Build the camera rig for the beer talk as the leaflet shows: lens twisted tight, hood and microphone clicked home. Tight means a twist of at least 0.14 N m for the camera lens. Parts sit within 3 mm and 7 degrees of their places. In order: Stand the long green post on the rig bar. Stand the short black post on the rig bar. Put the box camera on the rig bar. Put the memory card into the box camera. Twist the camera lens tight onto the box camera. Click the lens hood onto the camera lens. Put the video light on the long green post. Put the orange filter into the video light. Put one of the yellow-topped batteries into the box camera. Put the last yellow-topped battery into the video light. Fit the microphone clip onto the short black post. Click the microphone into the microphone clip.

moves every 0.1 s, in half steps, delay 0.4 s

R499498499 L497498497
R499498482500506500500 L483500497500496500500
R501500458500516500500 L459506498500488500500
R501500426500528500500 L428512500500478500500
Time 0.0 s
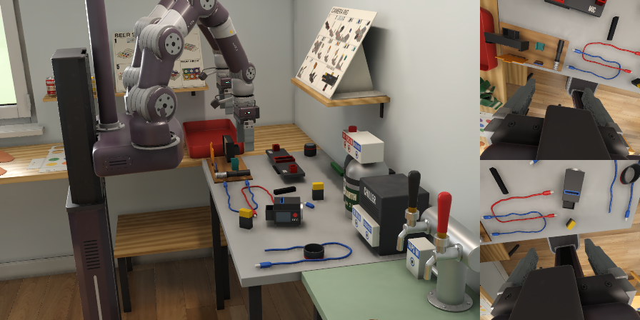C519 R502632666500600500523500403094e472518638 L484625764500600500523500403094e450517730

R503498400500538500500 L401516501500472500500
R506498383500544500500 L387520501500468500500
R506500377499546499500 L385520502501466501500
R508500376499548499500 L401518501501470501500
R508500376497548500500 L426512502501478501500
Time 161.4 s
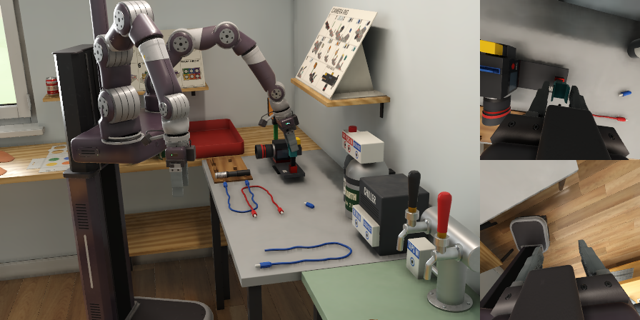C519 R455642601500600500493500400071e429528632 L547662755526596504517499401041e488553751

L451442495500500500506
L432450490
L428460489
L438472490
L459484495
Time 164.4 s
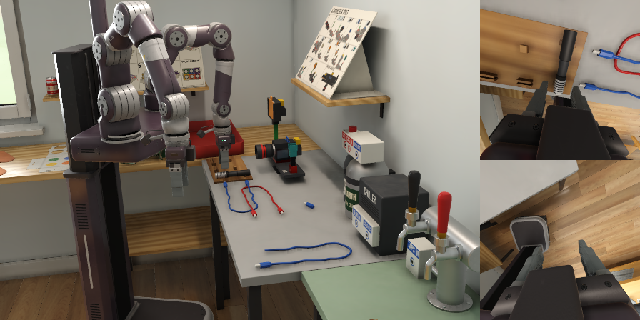C519 R455642601500600500493500400071e429528632 L479685767499600500516500401047e481558767

hold
hold
L500498500500500500466
hold
hold
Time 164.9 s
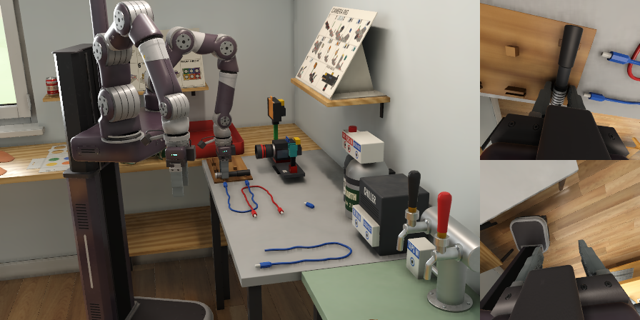C519 R455642601500600500493500400071e429528632 L479692767499600500516500401034e484565768

hold
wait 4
L500476500
L504450499
L528428492500502500500
Re499500501 L555414485500504500500e493420470
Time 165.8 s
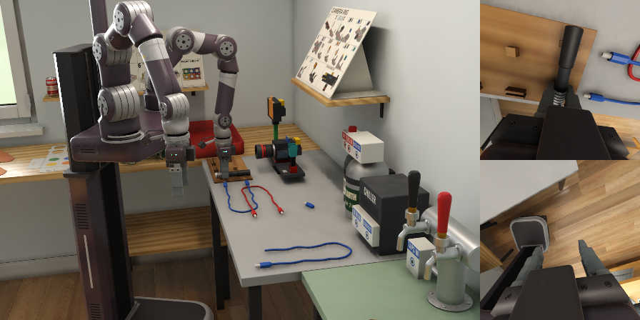C519 R455642601500600500493500400071e429528632 L479692767499600500516500401024e484565768

L580410482499506499500
L595414480499506499500
L604418478
L608422474497500500500
L609428472493498498500
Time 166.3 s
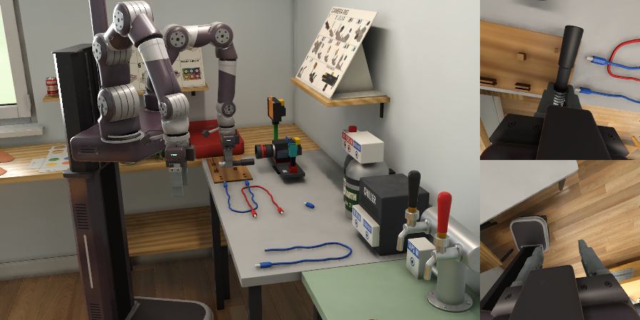C519 R455642601500600500493500400071e429528632 L490673765500600500514500401024e482547762

L614436474490496498500
L618452472490496498500
L612472472490496498500
L582498479493496496500
L548518489496498496500
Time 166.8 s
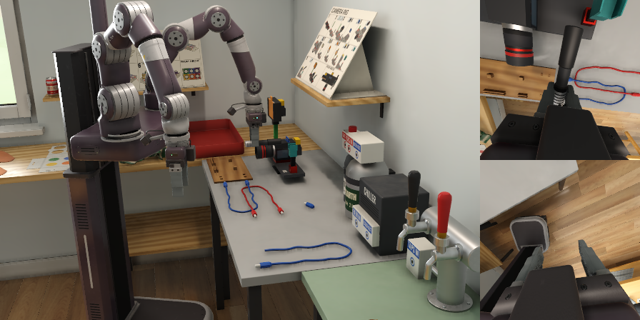C519 R455642601500600500493500400071e429528632 L519653758500600496514496401024e481538755

L518516496
L503506500
hold
hold
hold
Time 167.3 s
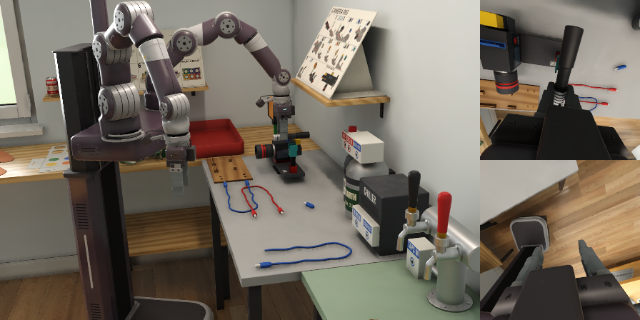C519 R455642601500600500493500400071e429528632 L539653753501600491516491402024e489546754

hold
hold
L497506500500498500500
L497514500500496500500
L497514500
L499508501
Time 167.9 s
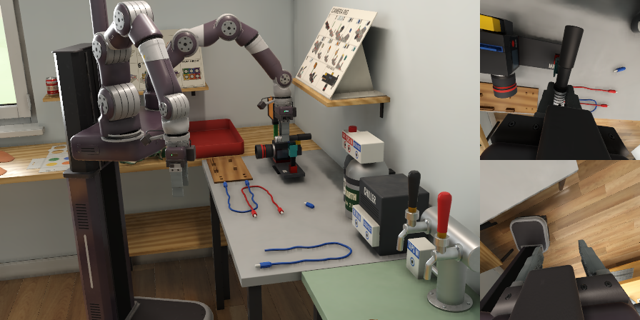C519 R455642601500600500493500400071e429528632 L538653753501600491516491402024e489546754

L499506501500500500500
L497508500
L497512500
L500514500
L500516500
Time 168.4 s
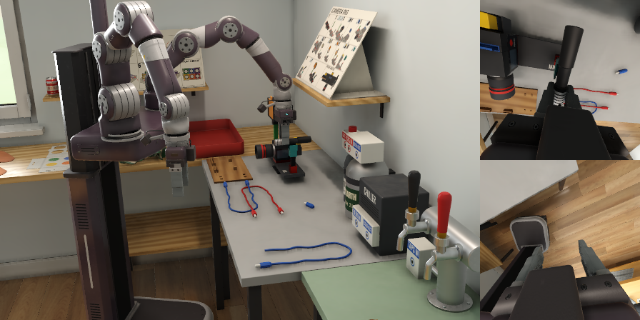C519 R455642601500600500493500400071e429528632 L538657753501600491518491402024e491548754

L499516501
L499516501
L499514501
L497520500
L497524500
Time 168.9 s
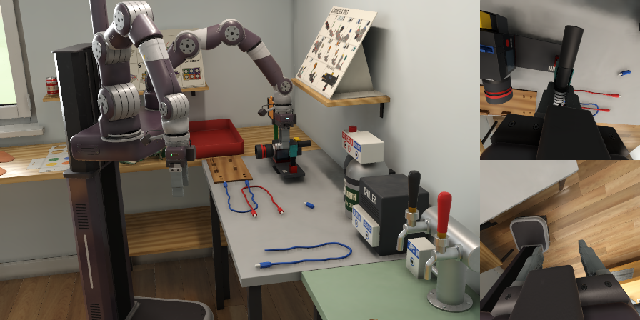C519 R455642601500600500493500400071e429528632 L539661753501600491518491402024e492551754

L499526501
hold
L501514501
L501504501
L501496501
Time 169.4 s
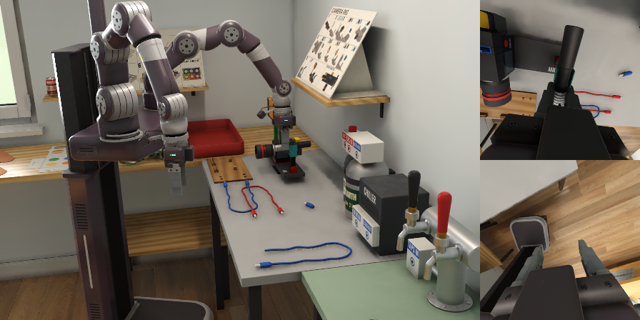C519 R455642600500600500493500400071e429528632 L538662753502600491517491402024e493552754

L499492501
L499490501
hold
hold
hold
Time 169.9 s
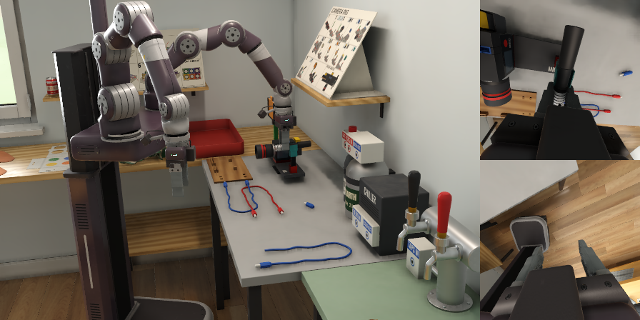C519 R456642601499600500493500400071e429528632 L538661753500600491518491402024e493552754

hold
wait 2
L500502500
L500508500500500500513
hold
hold
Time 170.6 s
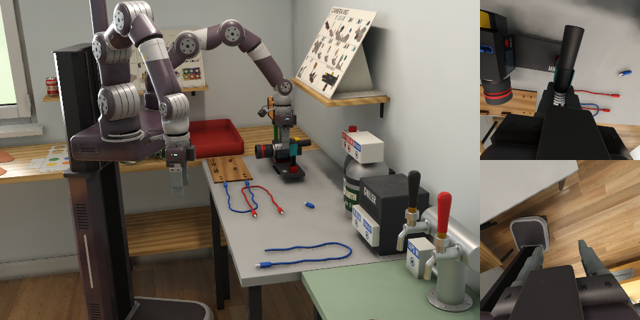C519 R455642601500600500493500400071e429528632 L538660753501600491518491402024e492551754

hold
L496496501
L497478503
L496456501
L479438498
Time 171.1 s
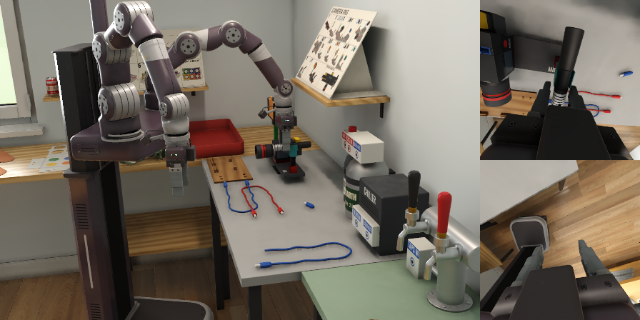C519 R455642601500600500493500400071e429528632 L538662753500600491518491402037e493552754

L459428495500500500540
L435422490500500500540
L418422487500500500539
L411426486
L417432486
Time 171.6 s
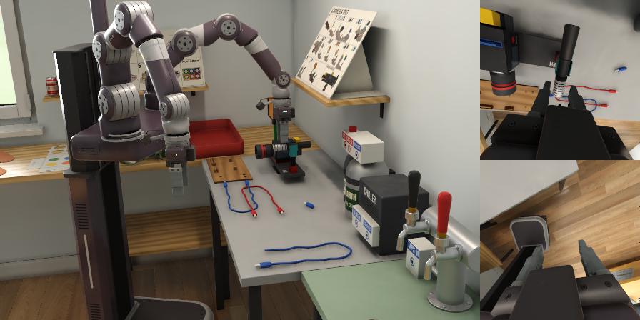C519 R455642601499600500493500400071e429528632 L533648753501600491518491402070e486542754

L435446490
L455462494
L475482497
L490494498
hold
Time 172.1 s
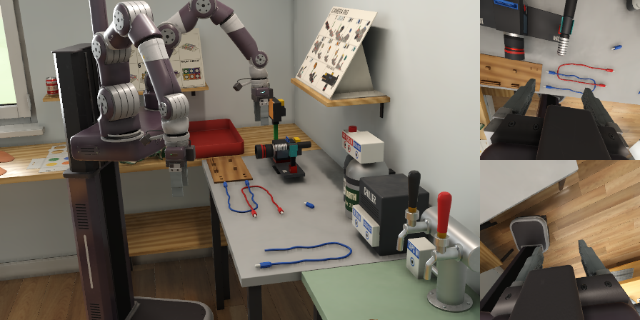C519 R455642601500600500493500400071e429528632 L514631749502600491518491402093e466524751

hold
hold
hold
hold
hold
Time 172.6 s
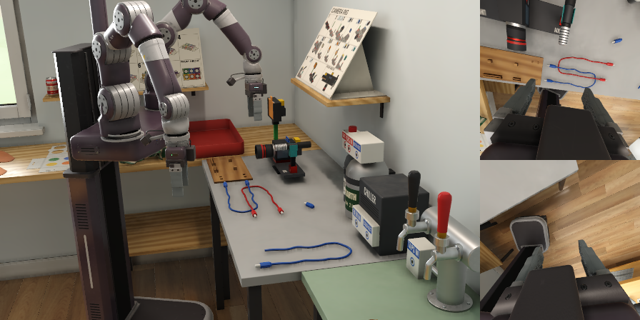C519 R455642601500600500493500400071e429528632 L511629749501600491518491402093e463522751

hold
hold
hold
hold
hold
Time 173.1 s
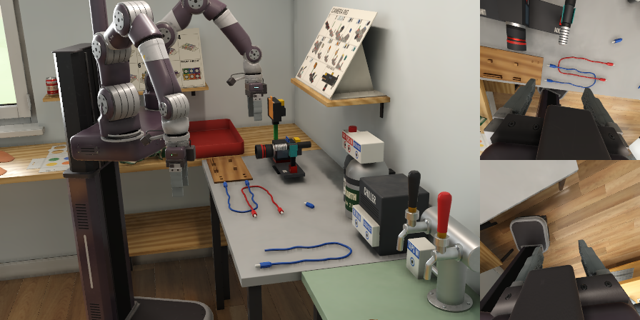C519 R455642601500600500493500400071e429528632 L511629749501600491518491402093e463522751

hold
hold
hold
hold
hold
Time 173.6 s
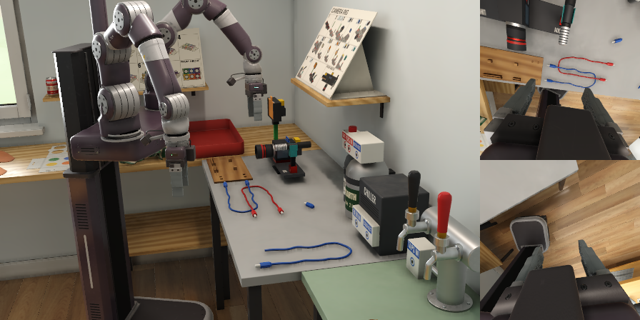C519 R455642601500600500493500400071e429528632 L511629749501600491518491402093e463522751

done
